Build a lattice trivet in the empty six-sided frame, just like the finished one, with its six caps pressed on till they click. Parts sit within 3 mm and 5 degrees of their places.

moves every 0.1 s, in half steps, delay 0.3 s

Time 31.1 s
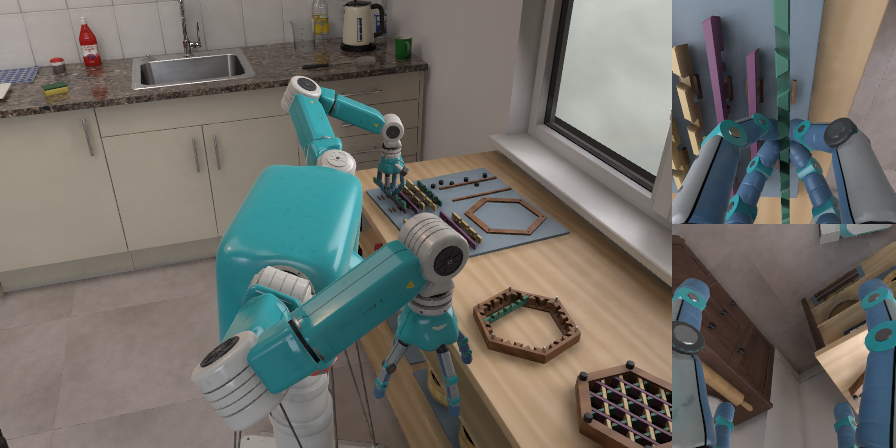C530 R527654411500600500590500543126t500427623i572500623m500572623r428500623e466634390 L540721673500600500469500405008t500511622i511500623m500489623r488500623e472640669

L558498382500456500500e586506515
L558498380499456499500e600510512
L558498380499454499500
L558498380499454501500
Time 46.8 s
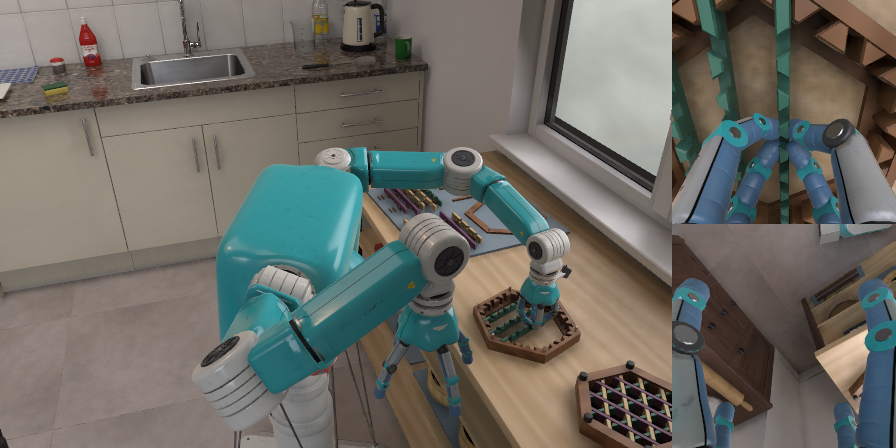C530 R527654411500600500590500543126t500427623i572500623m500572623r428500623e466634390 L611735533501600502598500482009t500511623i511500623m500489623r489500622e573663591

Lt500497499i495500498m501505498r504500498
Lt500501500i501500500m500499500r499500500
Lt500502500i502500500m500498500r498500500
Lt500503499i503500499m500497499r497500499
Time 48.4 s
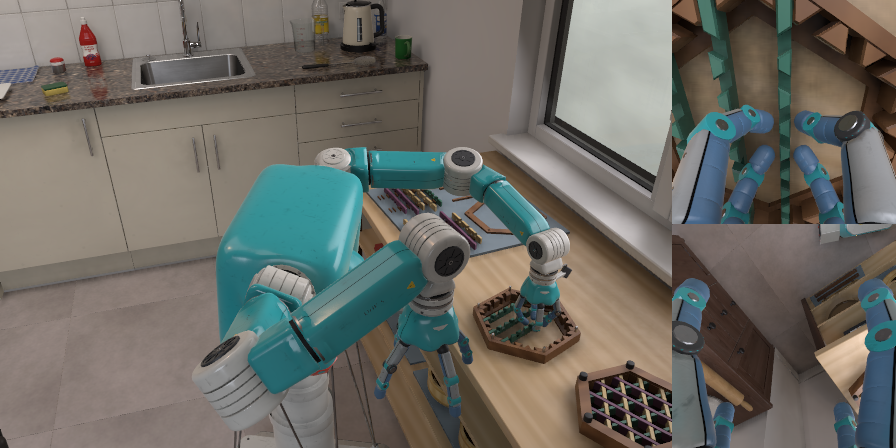C530 R527654411500600500590500543126t500427623i572500623m500572623r428500623e466634390 L611732533501600502598500482026t500520623i520500623m500480623r480500623e573661592

L476482589500480500500
L472494612499476501500
L470498626499472501500
L468498630500470500500
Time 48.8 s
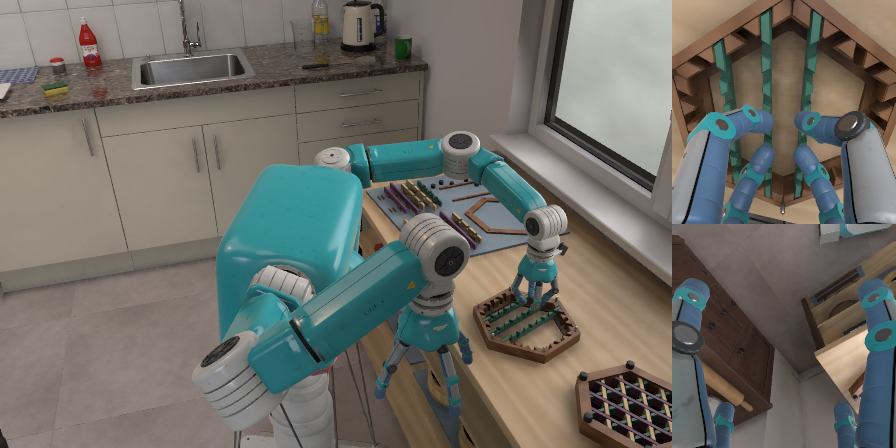C530 R527654410500600500590500543126t500427623i572500623m500572623r428500623e466634390 L607722546501600502600499492026t500520623i520500623m500480623r480500623e572654607

L468498630500472500500
L468498630500472500500e440482608
L468498628500472500500e435482595
L468496628500472500500
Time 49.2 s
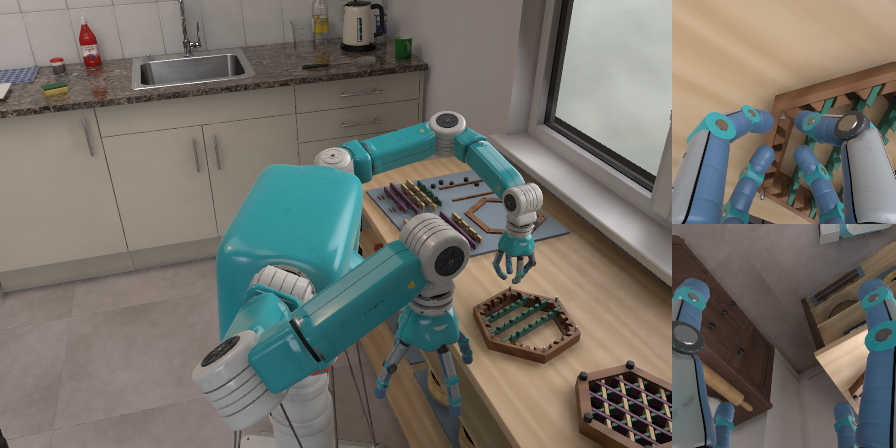C530 R527654411500600500590500543126t500427623i572500623m500572623r428500623e466634390 L602722570501600501599499511026t500520623i520500623m500480623r480500623e563651633

L467496629499472501500
L468498630499470501500
L468498630501470501500
L468498628501472501500
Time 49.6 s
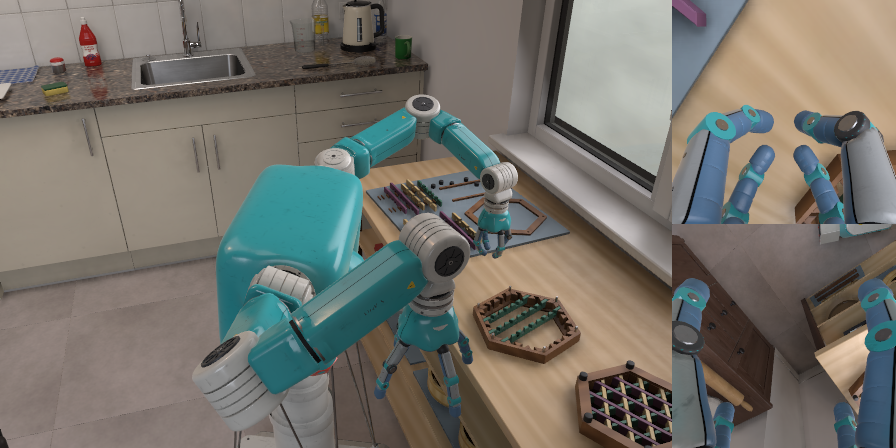C530 R527654411500600500590500543126t500427623i572500623m500572623r428500623e466634390 L595722598501600501595499532026t500520623i520500623m500480623r480500623e547648654

L468498630500472500500
L468498630500472500500
L468498630500472500500
L470498629500472500500
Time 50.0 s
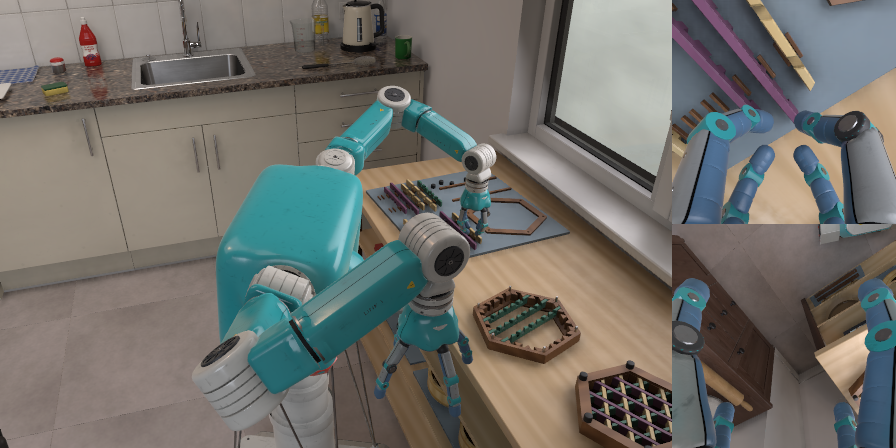C530 R527654411500600500590500543126t500427623i572500623m500572623r428500623e466634390 L587723630500600500584500554026t500520623i520500623m500480623r480500623e528646667

L468498630500470500500
L467498632500470500500
L468496630500472500500
L470496629500472500500
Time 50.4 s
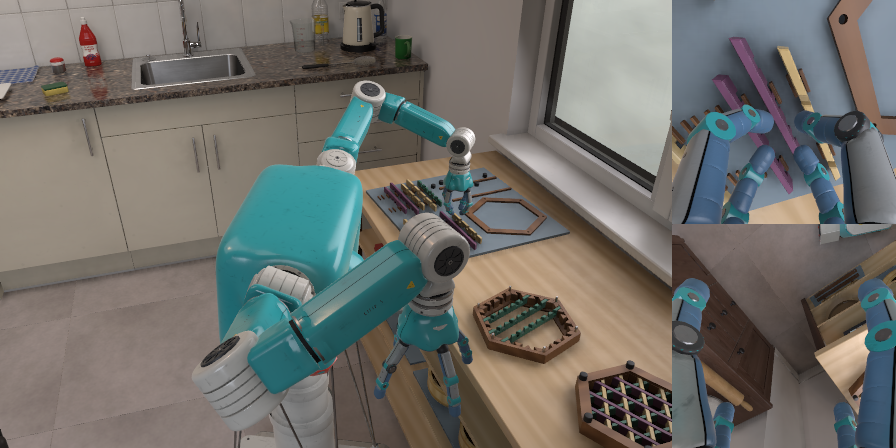C530 R527654411500600500590500543126t500427623i572500623m500572623r428500623e466634390 L581723655500600500572500569026t500520623i520500623m500480623r480500623e513645672

L470498626500472500500
L472498612501476501500
L476500592503480500500
L485506562501486499500
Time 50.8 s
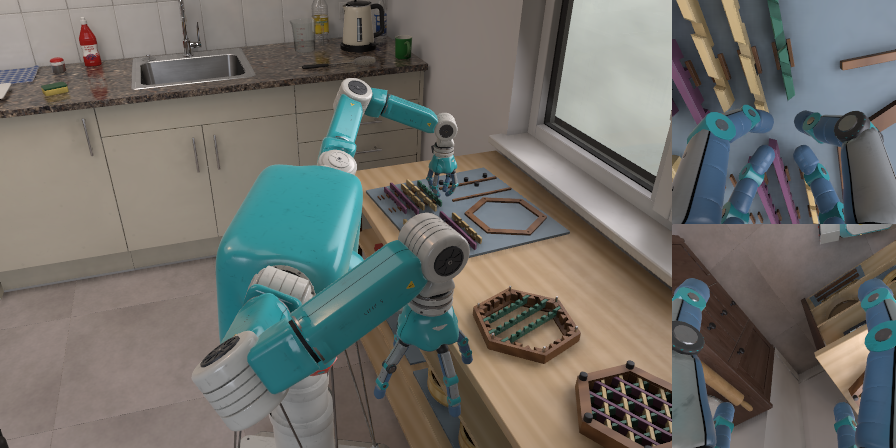C530 R527654411500600500590500543126t500427623i572500623m500572623r428500623e466634390 L574722683500600499556500583026t500520623i520500623m500480623r480500623e507644673

L491512537500492500500
L495514517500496500500
L499514504
L500508500
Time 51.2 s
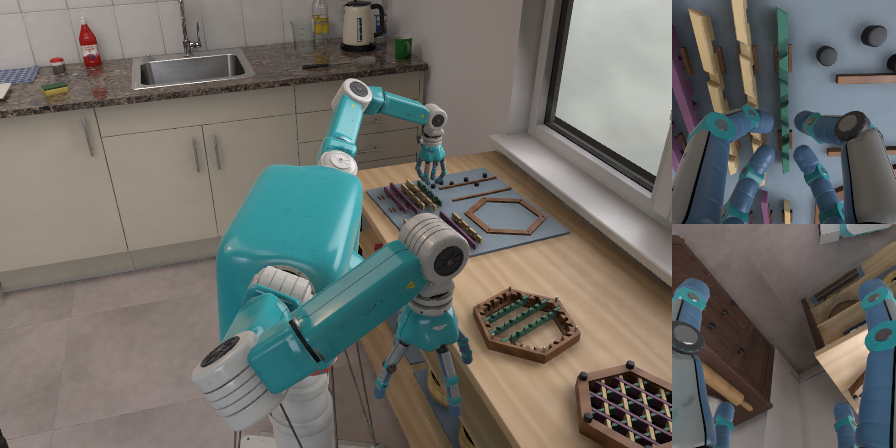C530 R527654411500600500590500543126t500427623i572500623m500572623r428500623e466634390 L570724701500600500544500590026t500520623i520500623m500480623r480500623e508645673

hold
hold
hold
L499506499
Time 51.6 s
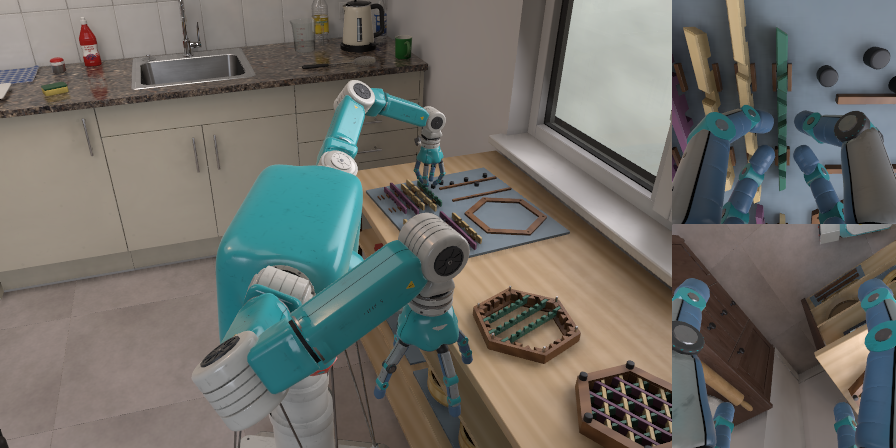C530 R527654411500600500590500543126t500427623i572500623m500572623r428500623e466634390 L570726702500600500543500590026t500520623i520500623m500480623r480500623e509646673

L497516497
L499522499
L500522500
L500520500
L497518500t500495499i496500500m500503500r503500500
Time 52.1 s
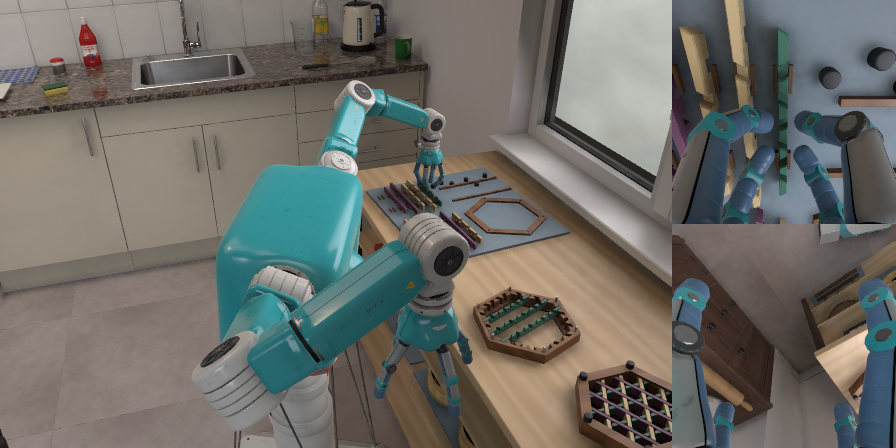C530 R527654411500600500590500543126t500427623i572500623m500572623r428500623e466634390 L570730702500600500543500590026t500520623i520500623m500480623r480500623e510646673

L497510500t500495499m500504500r504500500
L500502500t500495500i495500500r504500500
Lt500496500i495500500m500504500r504500500
Lt500496500i495500500m500504500r504500500
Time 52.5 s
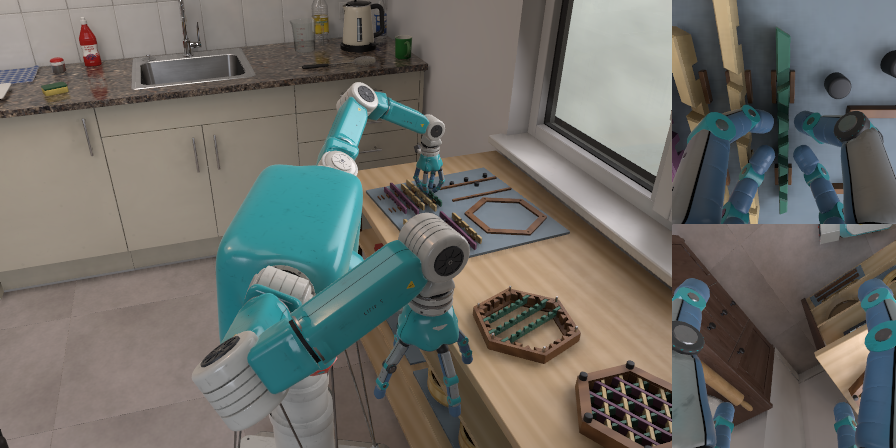C530 R527654411500600500590500543126t500427623i572500623m500572623r428500623e466634390 L569734702500600500543500590022t500517623i518500623m500481623r481500623e511647673

Lt500496500i495500500m500504500r505500500
Lt500501500i500500499m500504500r505500500
Li500500499m500499500r503500500
Lt500495498i491500496m500506497r506500497
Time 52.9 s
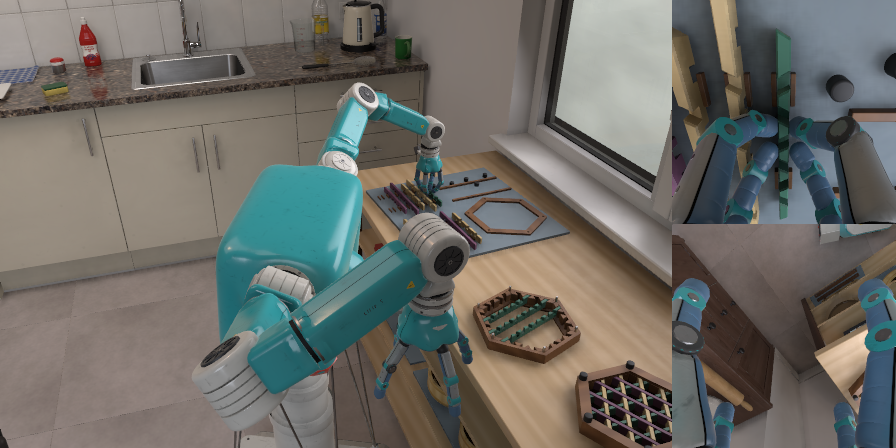C530 R527654411500600500590500543126t500427623i572500623m500572623r428500623e466634390 L570734702500600500543500590014t500513623i514500624m500485623r486500623e512647673

L500496500t500489495i484500492m500513492r513500492
L499480499t500486493i480500489m500518490r518500489
L500460497
L502444483500504500500i482500490r516500490
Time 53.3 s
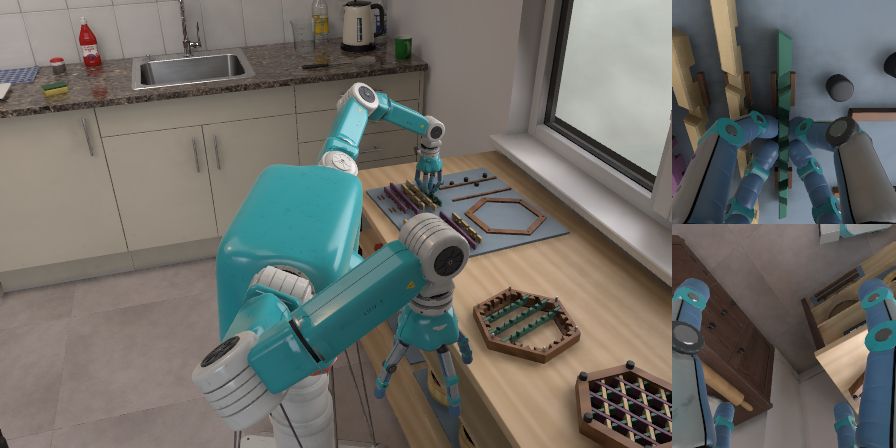C530 R527654411500600500590500543126t500427623i572500623m500572623r428500623e466634390 L570734702500600500543500590011t500512623i512500623m500487622r488500623e512647673

L508440464500508500500
L517454437500514500500
L522474412500518500500
L527488392499522501500
